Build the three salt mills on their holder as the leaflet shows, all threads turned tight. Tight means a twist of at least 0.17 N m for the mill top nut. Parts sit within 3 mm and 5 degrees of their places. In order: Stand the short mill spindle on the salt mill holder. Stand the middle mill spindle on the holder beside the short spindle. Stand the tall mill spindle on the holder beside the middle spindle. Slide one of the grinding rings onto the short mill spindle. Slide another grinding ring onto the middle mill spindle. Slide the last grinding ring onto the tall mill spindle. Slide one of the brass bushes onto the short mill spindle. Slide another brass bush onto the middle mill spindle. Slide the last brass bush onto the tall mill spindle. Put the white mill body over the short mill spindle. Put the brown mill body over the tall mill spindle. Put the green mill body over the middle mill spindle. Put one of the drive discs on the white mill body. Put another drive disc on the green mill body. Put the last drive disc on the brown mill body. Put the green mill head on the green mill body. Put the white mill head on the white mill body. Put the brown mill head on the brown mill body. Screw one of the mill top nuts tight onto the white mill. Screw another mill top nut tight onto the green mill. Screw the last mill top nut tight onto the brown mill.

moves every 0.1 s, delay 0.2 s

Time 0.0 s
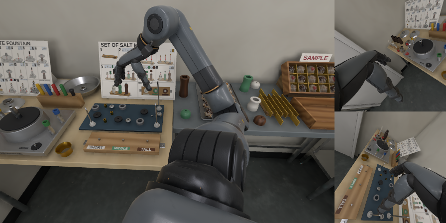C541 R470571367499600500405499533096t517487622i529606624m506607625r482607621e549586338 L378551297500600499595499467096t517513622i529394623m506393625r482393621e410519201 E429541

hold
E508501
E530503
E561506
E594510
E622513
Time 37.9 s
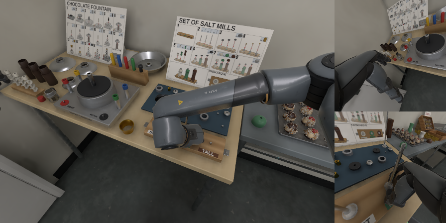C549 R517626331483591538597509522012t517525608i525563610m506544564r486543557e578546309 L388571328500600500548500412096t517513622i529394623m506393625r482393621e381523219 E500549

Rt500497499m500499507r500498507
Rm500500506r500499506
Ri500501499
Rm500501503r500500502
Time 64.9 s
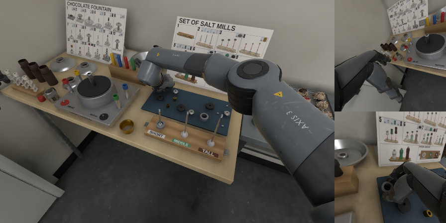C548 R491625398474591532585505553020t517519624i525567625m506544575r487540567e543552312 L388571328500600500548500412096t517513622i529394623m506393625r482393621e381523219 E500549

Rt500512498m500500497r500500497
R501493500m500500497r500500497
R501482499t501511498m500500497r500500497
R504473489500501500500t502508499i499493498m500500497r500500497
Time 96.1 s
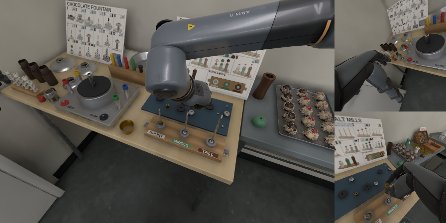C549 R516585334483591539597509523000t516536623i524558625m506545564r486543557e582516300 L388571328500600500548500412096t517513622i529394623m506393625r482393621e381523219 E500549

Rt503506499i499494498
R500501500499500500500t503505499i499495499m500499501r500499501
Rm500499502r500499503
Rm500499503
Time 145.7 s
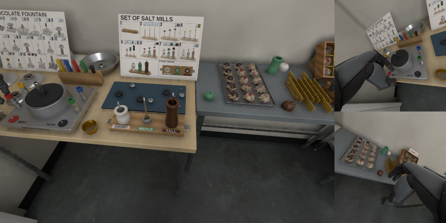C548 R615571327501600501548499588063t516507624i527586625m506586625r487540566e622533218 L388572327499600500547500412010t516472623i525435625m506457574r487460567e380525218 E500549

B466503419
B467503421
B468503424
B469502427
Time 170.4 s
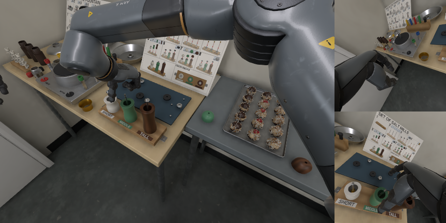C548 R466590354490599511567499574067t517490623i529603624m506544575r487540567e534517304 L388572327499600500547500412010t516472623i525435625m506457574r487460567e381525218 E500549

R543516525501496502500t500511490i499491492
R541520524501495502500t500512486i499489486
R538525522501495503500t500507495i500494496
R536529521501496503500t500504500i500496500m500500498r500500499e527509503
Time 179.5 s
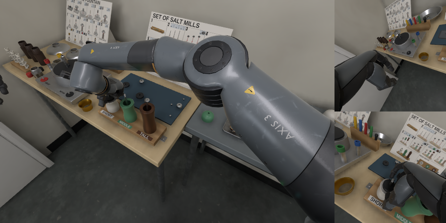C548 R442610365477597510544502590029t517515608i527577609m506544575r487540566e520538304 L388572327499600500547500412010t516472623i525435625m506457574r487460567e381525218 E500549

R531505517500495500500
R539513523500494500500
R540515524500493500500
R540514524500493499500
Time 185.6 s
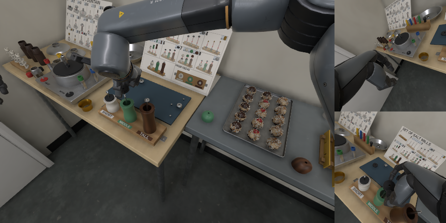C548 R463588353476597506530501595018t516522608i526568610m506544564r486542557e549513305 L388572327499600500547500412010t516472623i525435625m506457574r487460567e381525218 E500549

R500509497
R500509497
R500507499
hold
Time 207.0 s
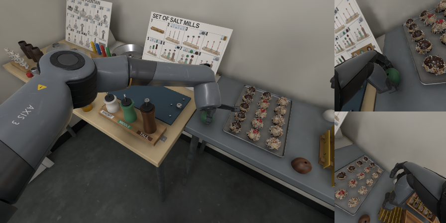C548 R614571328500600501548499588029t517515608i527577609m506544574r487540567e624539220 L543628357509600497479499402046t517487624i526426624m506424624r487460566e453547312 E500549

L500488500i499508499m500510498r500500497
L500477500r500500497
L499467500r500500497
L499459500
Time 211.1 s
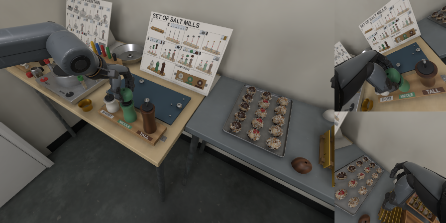C548 R614571328500600501548499588029t517515608i527577609m506544574r487540567e624539220 L464593352508600496470499405043t517485624i526426625m506425625r487458557e384531275 E500549

L500513500
L500507500
hold
hold
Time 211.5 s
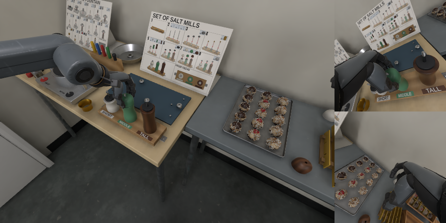C548 R614571328500600501548499588029t517515608i527577609m506544574r487540567e624539220 L464600352509600496470499405043t518486624i526427625m506425624r486457557e384533276 E500549

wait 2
Rt500499503i500503505m500500504
Rt500492511i501512513m500502521
Rt500481514i502522514m500529543
Rt500475510i502523508m500555544
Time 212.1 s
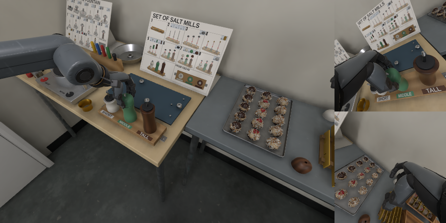C548 R614571328500600501548499588031t517515610i527580612m506543577r487540567e624539221 L463600353509600496470499405043t518486624i526427625m506425624r486457557e384533276 E500549

Rm500553528
Rm500535508
Rt500496499i500502500m500518500
Rm500509499
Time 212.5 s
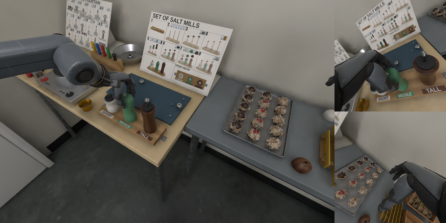C548 R614571328500600501548499588094t517489623i529605624m506595626r487540567e624539221 L463600353509600496470499405043t518486624i526427625m506425624r486457557e384533276 E500549

Lt500483497
R502500501t500502501i500498501m500498499 Lt500487498i500505499m500507498
R511502504500504500500t500508502i499493501m500492500 Lt500496500i500502500m500503500
R522505508501510501500t500512502i499488501m500489500 Lt500501500i500499500m500499500
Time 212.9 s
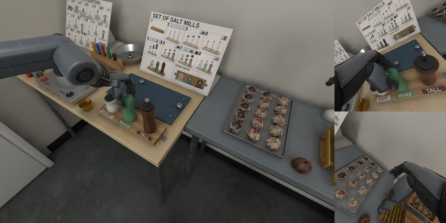C548 R614571328500600501548499588096t517487622i529605624m506607625r487540567e624539221 L463600353509600496470499405043t518486624i526427625m506425624r486457557e384533276 E500549

R533508513502514501500t500513501i499488500m500488500 Lt500501500i500499500m500499500
R540510516502517501500i499490499m500488499 Lt500501500i500498500m500498500
R544511517501519501500i500497500m500489500 L500500500t500502500i500497500m500498500
R544510517502519501500i500495500m500495500 L500498500t500505500i501493500m500494500r500501501
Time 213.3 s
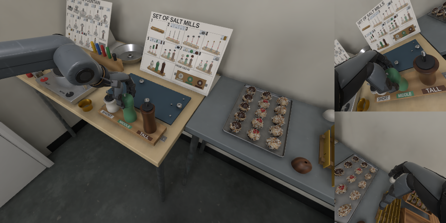C548 R625573332499600503561498579078t517499624i528591625m506594625r487540567e624536223 L463600352508600496470499405047t518488624i526425625m506423625r486457557e384533276 E500549

R544510517502519500500t500502498m500497500 L500488500t500506500i501491500m500492500r500501505
R544510517502519500500t500497500i500499500 L499478499500499500500t500503500r500503506e499490495
R544510517502519500500t500504500i500497500m500496500r500500499 L491474497501497500500m500497500r500502507
R544510517503519500500t500504500i500499500m500499500r500499500 L480475493500494501500t499499500r500501505
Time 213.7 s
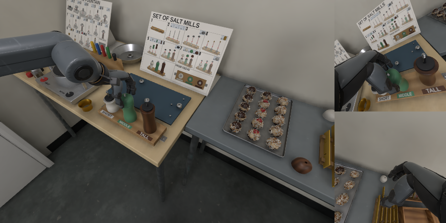C548 R644578340498600505581499558066t517504624i527586625m506586624r487540567e625531232 L463597352509600496470499405059t517493624i527417625m506417625r487458560e384533276 E500549

R544511516503519500500t500503500r500500501 L466480488500490501500
R543512516502519501500t500503500r500500501 L456485485500487501500r500500502
R540518516502517500500i500498500m500499500r500500499 L452488483499485502500r500500501
R535527516502515500500t500501500i500501500m500501500r500500499 L452489483499485502500
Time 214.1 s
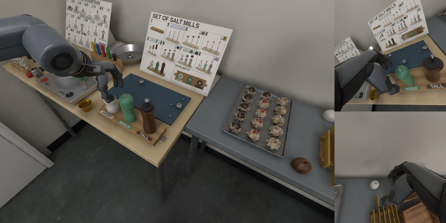C548 R663583348498600508594499533062t517506624i527585625m506584624r487540567e623526246 L452588349508600498481499402061t517492624i527415625m506415625r487460566e381528267 E500549

R525536513502511500500t500501500i500499500m500499500 L452489483499485502500
R515542510502507499500i500501500m500501500 L452488483499485502500
R506544506501503499500r500500501 L451488483499485503500
R501543504 L452488483499485503500
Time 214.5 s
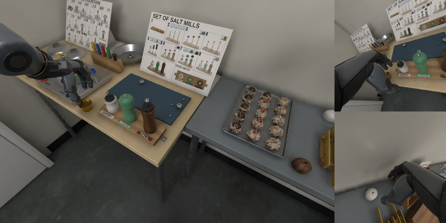C548 R677596354498599510599500514060t517508624i527584625m506584624r487540566e620527263 L432582341506600499504499400060t517492624i527415625m506415625r487460566e377526248 E500549

R499539503 L452488483499485502500e502501466
R499532503 L452488483500485502500
R500518502 L452488483500485502500
L453489483499486502500
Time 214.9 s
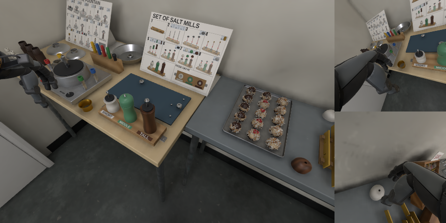C548 R677614356499599511599500512060t517508624i527585625m506585624r487540567e619534271 L411577334503600499527499404060t517492624i527415625m506415625r487460566e377524232 E500549

R500500499 L461490486499488502500
L470493490500491502500
L484496495500495501500
hold
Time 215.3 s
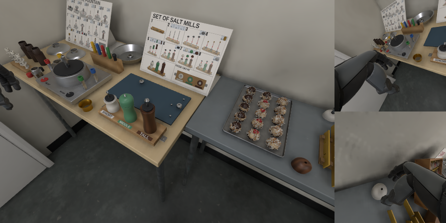C548 R677617357499599511599500512060t517508624i527585625m506585624r487540567e619536273 L392573328501600499545499411060t517492624i527415625m506415625r487460566e380525220 E500549

hold
L500500500
R499500501
R497506505
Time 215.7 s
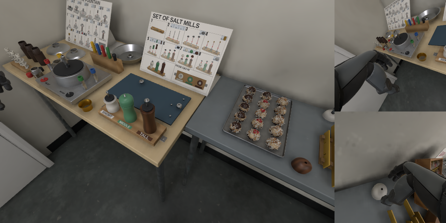C548 R677617356499599511599500512060t517508624i527585625m506585624r487540567e619536272 L390572327500600499548499412060t516492624i527415625m506415625r487460566e380524218 E500549

R496513509
R496517509
R499516504
R500515502
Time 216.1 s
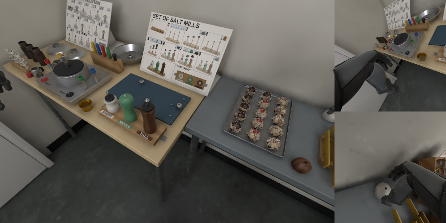C548 R676620359499599511599500512060t517508624i527585625m506585624r487540567e618538275 L390572327500600499547499412060t516492624i527415625m506415625r487460566e381524218 E500549

R500514500
R500508500
hold
hold
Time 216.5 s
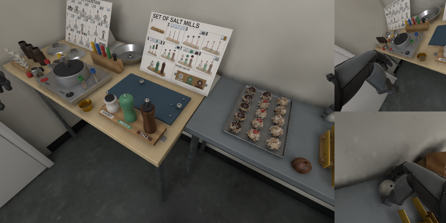C548 R676627360499599511599500512060t517508624i527585625m506585624r487540567e617542278 L390572327500600499547499412060t516492624i527415625m506415625r487460566e381524218 E500549

hold
Rt500504500i500495500m500495500
hold
Rm500495500
Rt500504500i500495500m500495500
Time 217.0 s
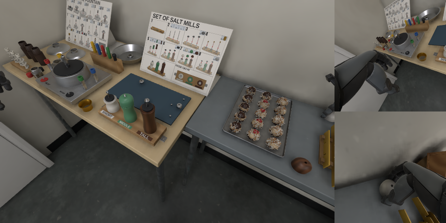C548 R676627360499599511599500512056t517510624i527582625m506583624r487540567e617543278 L390572327500600499547499412060t516492624i527415625m506415625r487460566e381524218 E500549

Ri500495500m500495500
Rt500504500i500495500m500495500
Rt500499500i500495500m500501500
Rt500503500i500498500m500499500r500500499
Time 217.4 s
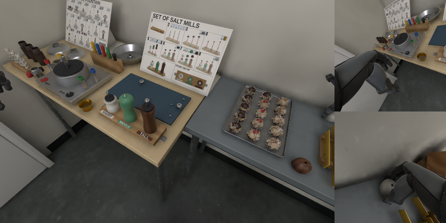C548 R676627360499599511599500512047t517513624i526577625m506577625r487540567e617543278 L390572327500600499547499412060t516492624i527415625m506415625r487460566e381524218 E500549

Rt500510499i500496499m500496499r500500497
Rt501517497i500494498m500493498
R500494500m500493498r500500497
R500482500t501517497i499491499m500491498r500500497
R500469500t501516498r500500497e501481493
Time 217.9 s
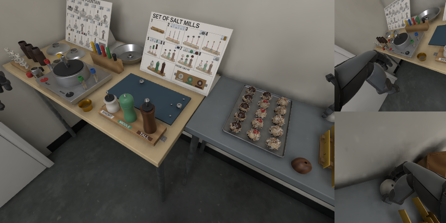C548 R676627360499599511599500512045t517515624i526575624m506576624r487540565e616543278 L390572327500600499547499412060t516492624i527415625m506415625r487460566e381524218 E500549

R500458499r500500497
R499451500r500500497
R499448500
R494448500500499500500r500501497
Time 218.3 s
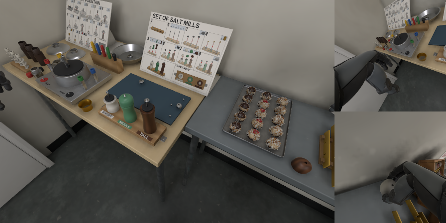C548 R676615360499599511599499512044t517515623i526575625m506576624r487540561e617536275 L390572327500600499547499412060t516492624i527415625m506415625r487460566e380524218 E500549

R485450500500498500500
R472459501499496500500
R458472502499493500500r500501499
R449484503500492501500
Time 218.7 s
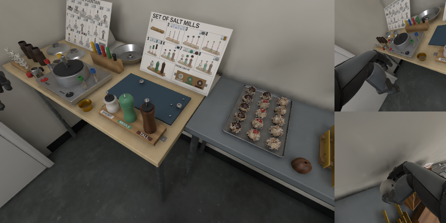C548 R673592360499599512599499514044t517515624i526575625m506576624r487541558e618527268 L390572327500600499547499412060t516492624i527415625m506415625r487460566e380524218 E500549

R446493503500492501500
R445499503499491500500e500493491
R445501502499491500500e499493495
R445500502499491501500
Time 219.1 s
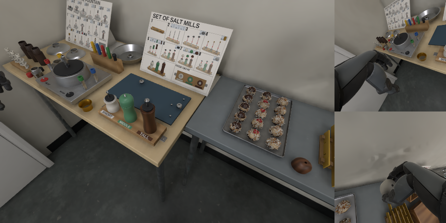C548 R653584361498599512597499524044t517515624i526575625m506576624r487542557e620523261 L390572327500600499547499412060t516492624i527415625m506415625r487460566e381524218 E500549

R445499502500491501500
R445498502500491501500 L500500500
R445499502499491500500
R445499502499491500500
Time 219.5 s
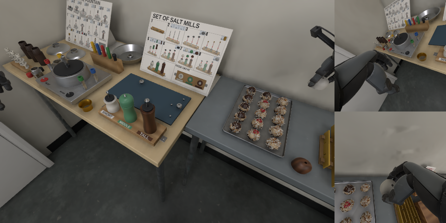C548 R629584361497599511593499537044t517515624i526574625m506576624r487542557e620520259 L390572327500600499547499412060t516492624i527415625m506415625r487460566e381524218 E500549

R445499503500491501500e492492512
R445499502500492501500e490490514
R445498502500492500500e489491516
R446499502500491500500e488492518
